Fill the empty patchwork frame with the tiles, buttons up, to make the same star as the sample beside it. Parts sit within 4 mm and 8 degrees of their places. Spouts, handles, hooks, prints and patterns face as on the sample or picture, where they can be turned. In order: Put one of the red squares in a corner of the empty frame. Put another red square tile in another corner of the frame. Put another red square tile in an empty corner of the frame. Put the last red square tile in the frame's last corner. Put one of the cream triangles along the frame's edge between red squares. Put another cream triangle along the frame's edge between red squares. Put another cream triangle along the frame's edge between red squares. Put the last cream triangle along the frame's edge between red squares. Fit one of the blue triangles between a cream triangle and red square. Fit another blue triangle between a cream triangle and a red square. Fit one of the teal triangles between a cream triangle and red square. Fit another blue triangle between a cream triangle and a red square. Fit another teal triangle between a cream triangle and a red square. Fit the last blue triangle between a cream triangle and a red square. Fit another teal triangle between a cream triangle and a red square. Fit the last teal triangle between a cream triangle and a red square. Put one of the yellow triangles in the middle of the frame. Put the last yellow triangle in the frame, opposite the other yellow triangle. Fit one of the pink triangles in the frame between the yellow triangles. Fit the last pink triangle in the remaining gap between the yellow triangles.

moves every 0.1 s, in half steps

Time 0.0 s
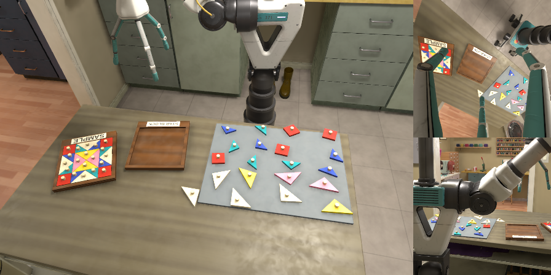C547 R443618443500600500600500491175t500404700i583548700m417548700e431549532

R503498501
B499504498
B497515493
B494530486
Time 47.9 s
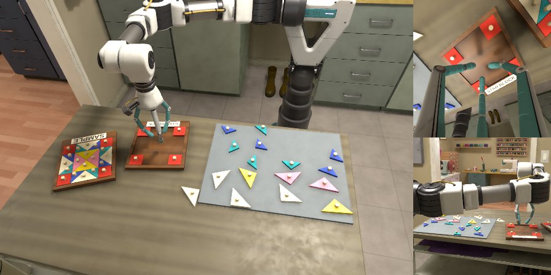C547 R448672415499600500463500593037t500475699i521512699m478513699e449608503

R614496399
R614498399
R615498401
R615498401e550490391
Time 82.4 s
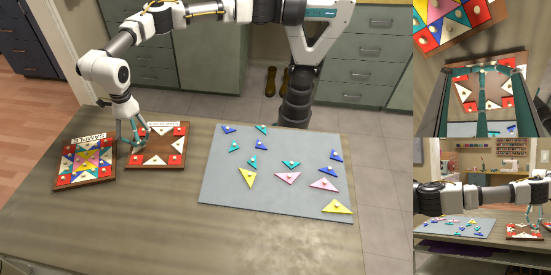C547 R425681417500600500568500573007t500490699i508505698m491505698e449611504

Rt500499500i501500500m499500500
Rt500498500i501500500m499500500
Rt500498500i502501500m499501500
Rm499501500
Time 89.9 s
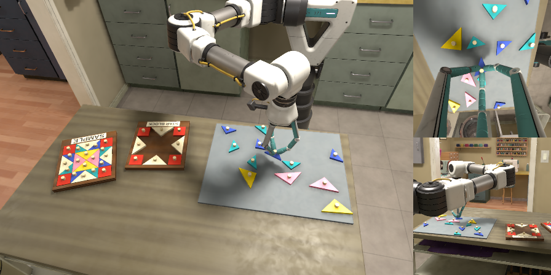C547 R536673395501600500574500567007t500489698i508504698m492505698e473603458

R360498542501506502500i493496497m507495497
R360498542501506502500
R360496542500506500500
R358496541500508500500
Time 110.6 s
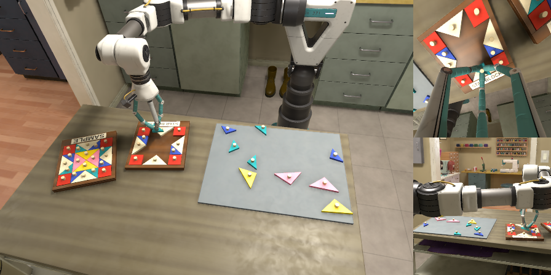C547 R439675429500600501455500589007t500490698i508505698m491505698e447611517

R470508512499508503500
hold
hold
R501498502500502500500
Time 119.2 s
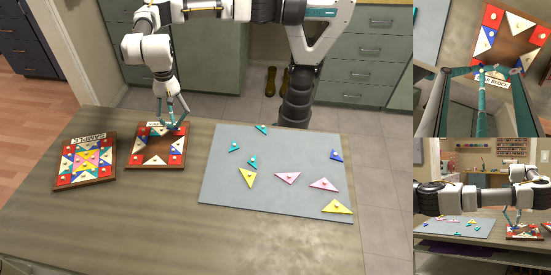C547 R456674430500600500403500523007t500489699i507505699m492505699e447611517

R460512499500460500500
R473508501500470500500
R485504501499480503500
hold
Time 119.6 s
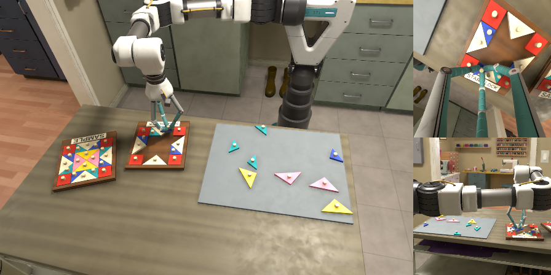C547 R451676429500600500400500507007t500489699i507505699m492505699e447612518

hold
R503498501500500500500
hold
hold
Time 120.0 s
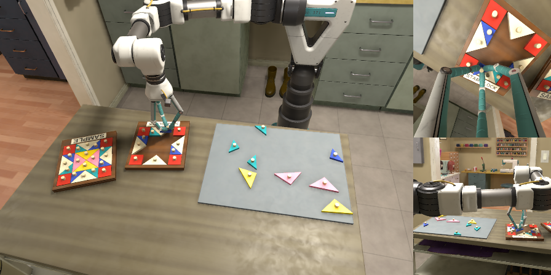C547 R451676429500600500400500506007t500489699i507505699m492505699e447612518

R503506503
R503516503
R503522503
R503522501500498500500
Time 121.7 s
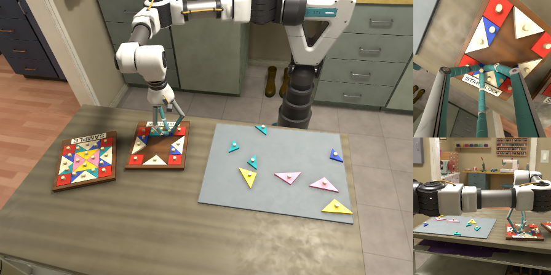C547 R451682430500600500400500505012t500486699i509506699m490506698e447613519

Ri501501500
Rt500499500
Rt500501500
R503492501t500496500i507504500m495503500
R503480501t500490500i512506500m490506500
R505468503t500490500i510506500
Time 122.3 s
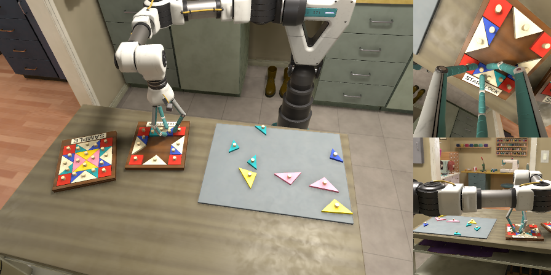C547 R451680430500600500400500505030t500478699i518511699m482510699e447613519

R511460503m494503501
R528458501
R549462503
R578468502i501500500e500488487
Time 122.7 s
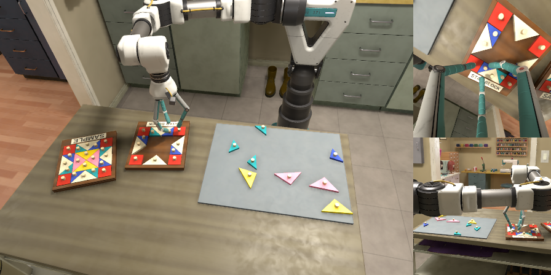C547 R456674430500600500400500505037t500475699i521513699m478512699e447612518

R606478503e502488480
R630486504e502488474
R644492503
R651494505
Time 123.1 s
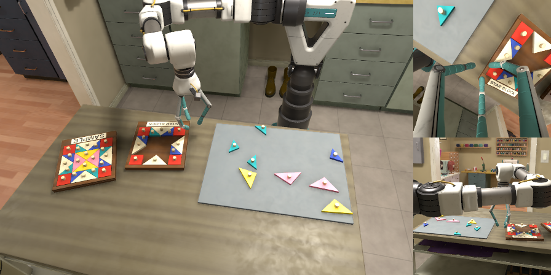C547 R476672430499600500400499505038t500475699i522513699m478512699e447610514

R653496504
R654496506
R653498504
R653498504e521486417
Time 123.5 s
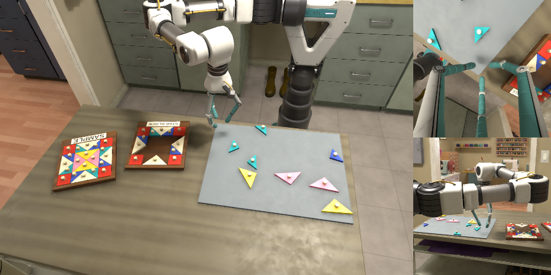C547 R500672431499600500400499505038t500475699i522513699m478512699e449608504

R653498504e526480412
R649504506
R638514505
R620522505
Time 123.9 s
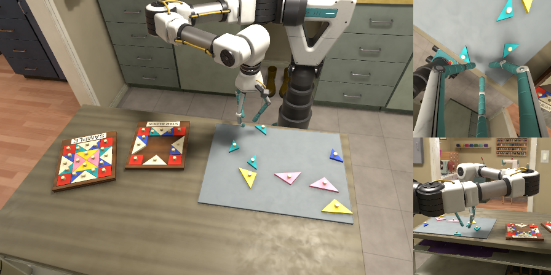C547 R523674431499600500400499505038t500475699i522513699m478512699e454605487

R598526503
R573526503
R549522503
R528516503
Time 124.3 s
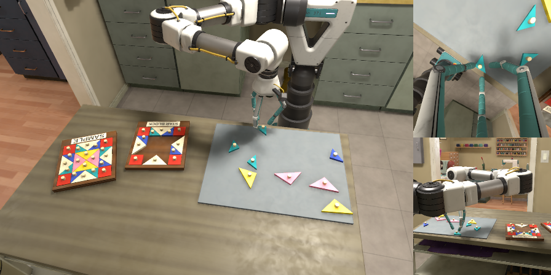C547 R535678431500600500400500505038t500475699i522513699m478512699e459606477

hold
R507502502
hold
hold
R503508501t500502500i498499500m503499500
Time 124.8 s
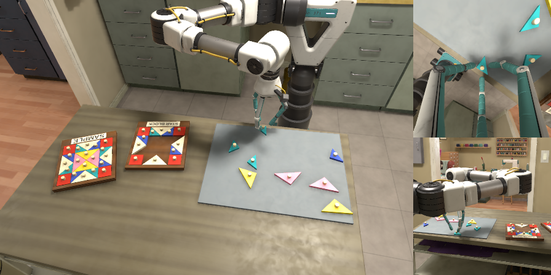C547 R536679431500600500400500505038t500475699i522513699m478512699e460607475

R503518501t500507500i493496500m507496500
R503522501t500511500i490494500m510494500
R501518502t500511500i490494500m510494500
R501510502t500501500i498499500m502499499
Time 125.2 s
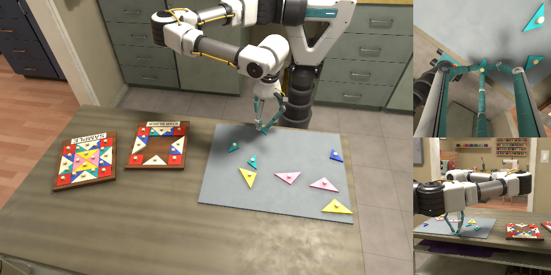C547 R536682431500600500400500505015t500486699i512507699m488506700e460608475

Rt500505499i493496498m508496498
R503500501t500504500i497498500m503499500
Rt500502499i497498499m503498499
Rt500504498i493496497m507496497
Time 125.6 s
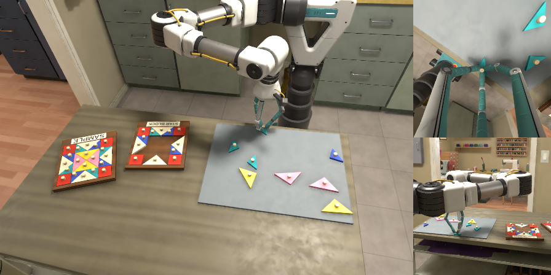C547 R536682431500600500400500505009t500488699i509506699m491505699e460608475

Rt500505498i491495496m508495496
Rt500506498
hold
hold
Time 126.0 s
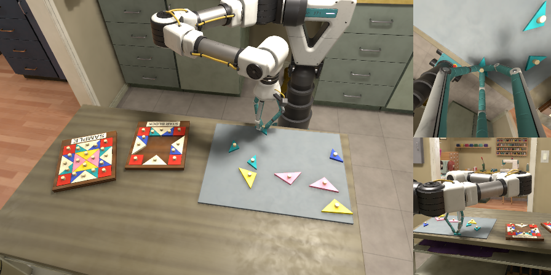C547 R536683431500600500400500505007t500489698i508505698m492504698e460608475

R503486501
R503472501
R498460501
R491456497
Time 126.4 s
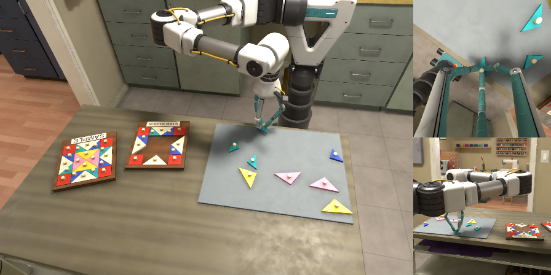C547 R535680431500600500400500505007t500489698i508505698m492504698e460607476

R472458490e485482530
R450464483500498500500
R422472475
R401482467500496500500
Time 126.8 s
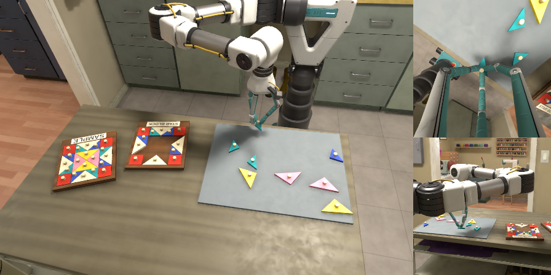C547 R528674429500600500400500505007t500489698i508505698m492504698e457605481

R386488460
R377494458500496500500
R372496458501496502500
R370498457
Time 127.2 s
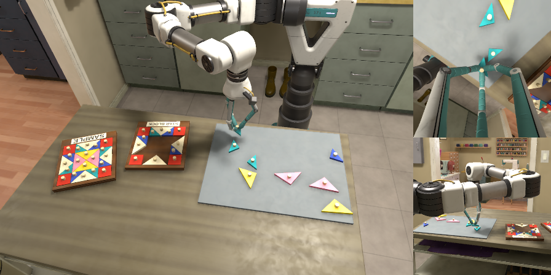C547 R509673422501600500400501502007t500489698i508505698m492504698e453607490

R370498457499496503500e486502540
R370498457
R370496457
R370496457498496501500
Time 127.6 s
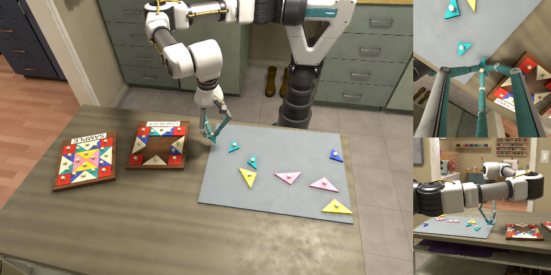C547 R488673414500600500400500501007t500489698i508505698m492504698e451607495

R370498457
R372498456499496503500
R381502459
R393506464501496502500
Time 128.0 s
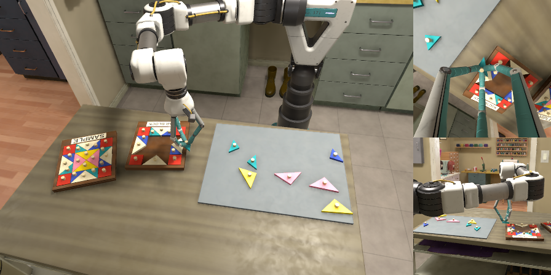C547 R466673407501600500400501499007t500489698i508505698m492504698e451608495

R410510471
R429512477
R453510484499498503500
R472508490
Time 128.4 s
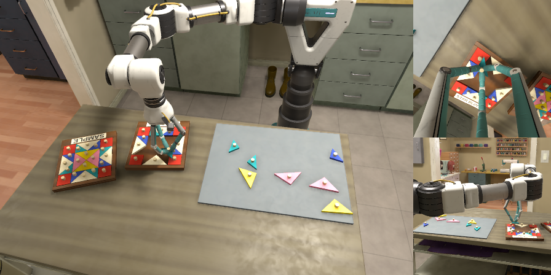C547 R453675403501600501400501497007t500489698i508505698m492504698e452609492

R486502496
R496500499
hold
hold
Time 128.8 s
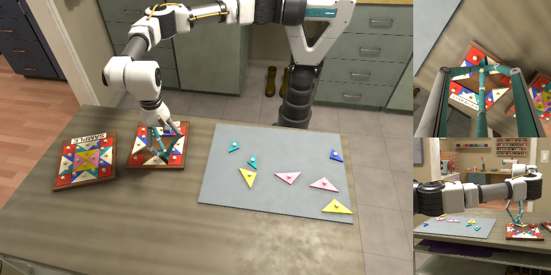C547 R451676402500600500400500497007t500489698i508505698m492504698e452609491

hold
R499506503500502500500i493495497m507495497
R495514504500504500500
R495516504
R497512503
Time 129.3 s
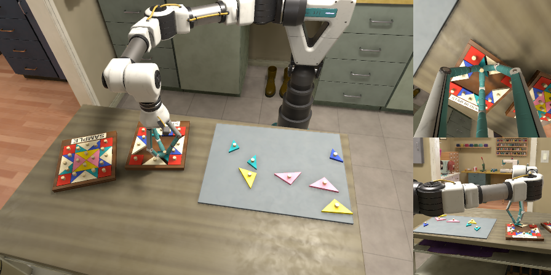C547 R450678402500600501400500498007t500489698i509505698m492504698e452610491

R501506502498502501500
hold
hold
hold
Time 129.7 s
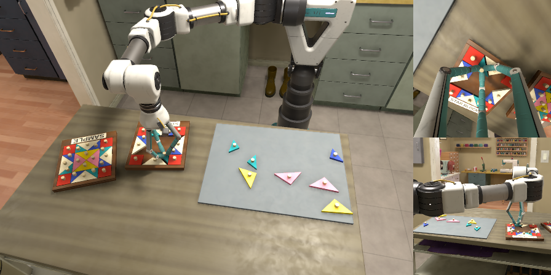C547 R450679402500600500400500499007t500489698i509505698m492504698e452610492

R501498502500502500500
R501500502
R501502502
R503506501
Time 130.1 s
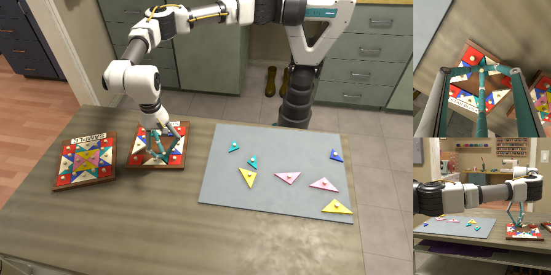C547 R450680402500600500400500500007t500489698i509505698m492504698e452611492

R503508501
R502508499
R503506497
R503504497
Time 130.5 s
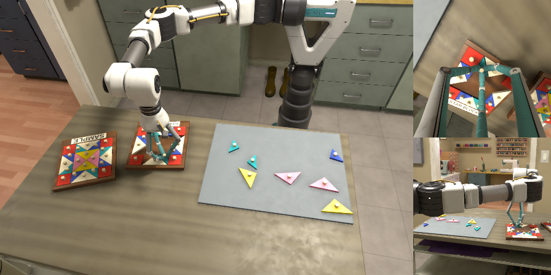C547 R450681402500600500400500500007t500489698i509505698m492504698e452611492

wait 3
Rt500504499i494496498m505496498
Rt500501499i498499499m502499499
Rt500499500i501500500m499500500
Rt500499500i501501500m499501500
Rt500499500
hold
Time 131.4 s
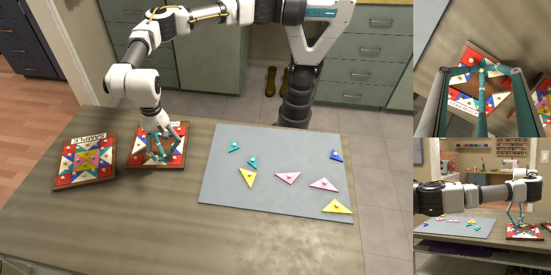C547 R450682402500600500400500500011t500486698i510506698m491505698e452611491

hold
R503486501t500495500i506503500m494503500
R503474503t500489501i511506501m488507501
R509460501i510506501
R517456501e503484495
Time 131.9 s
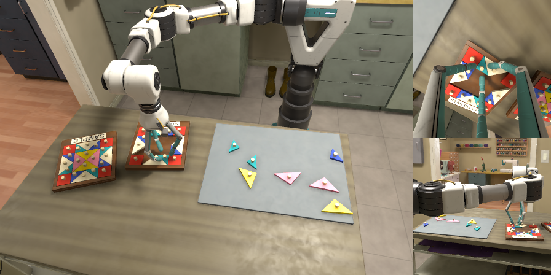C547 R450678402500600500400500500034t500476699i520511699m480511699e452610491

R538460500m498502500e504480492
R561466499t500499500i501501500m499501500e504486492
R590474500e504492488
R613480498e507494483
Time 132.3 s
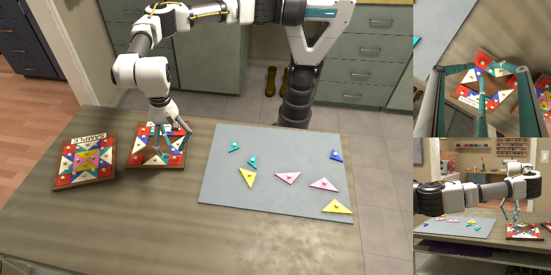C547 R460673401500600500400500500037t500475699i521513699m479513699e453608490

R630488497
R640492498
R645496499
R647498498
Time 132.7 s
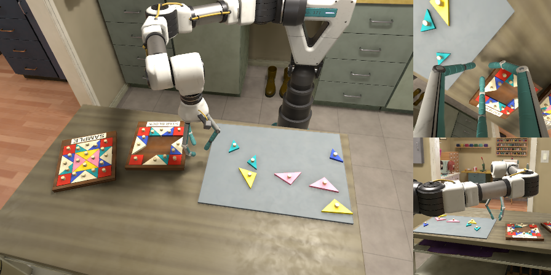C547 R482672400499600500400499500037t500475699i522513699m479513699e455607486

R647498498
R647498498e528494444
R647496498e533490441
R646496496
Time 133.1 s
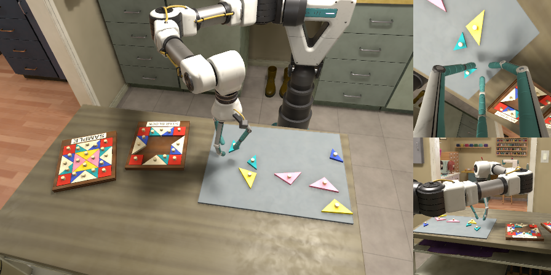C547 R505672399499600500400499500037t500475699i522513699m479513699e459606477

R649496497
R647498498
R647498498
R647498498
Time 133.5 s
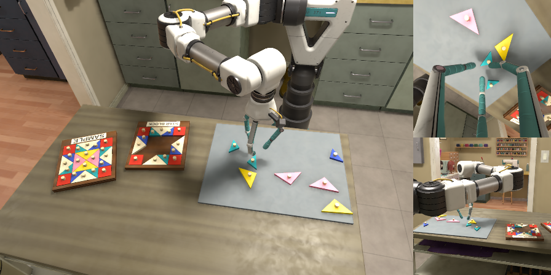C547 R528672399500600500400500500037t500475699i522513699m479513699e467604465

R647498498e566494426
R647498498e574490425
R646498496e577490428
R646498496e588494427
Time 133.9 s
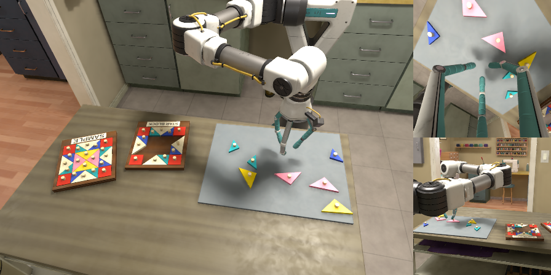C547 R552672398500600500400500500037t500475699i522513699m479513699e479603452

R647498498e589494433
R645500499
R637508499
R624518499
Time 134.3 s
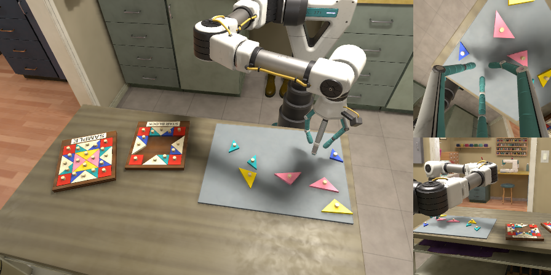C547 R574673397500600500400500500037t500475699i522513699m479513699e495602440

R602526498
R582528498
R557524500
R536520501
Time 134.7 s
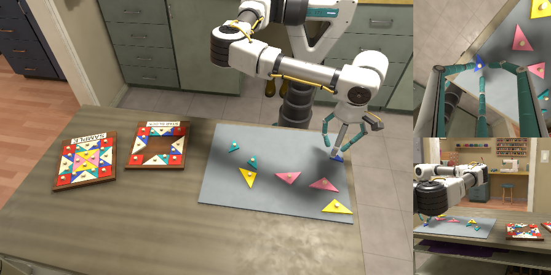C547 R587677396500600500400500500037t500475699i522513699m479513699e507604435

R520512502
hold
hold
hold
hold
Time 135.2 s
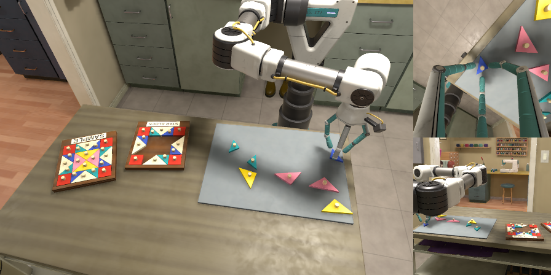C547 R589679396500600500400500500037t500475699i522513699m479513699e508605434

R503508501t500505500i496497500m504497500
R503516501t500510500i491495500m509495500
R503522501t500511500i490494500m510494500
R503518501t500506500i495497500m505497500
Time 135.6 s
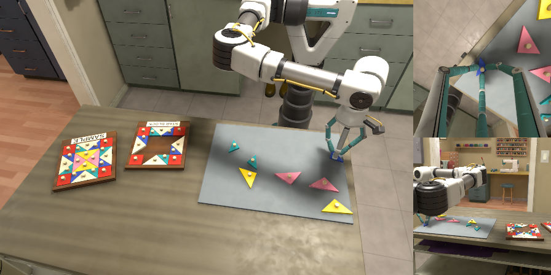C547 R589681396500600500400500500015t500486699i512507699m488507699e508606434

R503512501t500504499i495497498m505497498
Rt500501500i499499500m501499500
Rt500499500
Rt500503499i496498499m504498499
Rt500507498i491495497m509495497
Rt500507498
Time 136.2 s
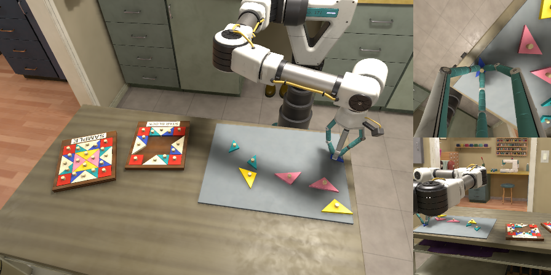C547 R589683396500600500400500500008t500489698i509505698m491505698e508607434

hold
Ri492496497
hold
Rm508496497
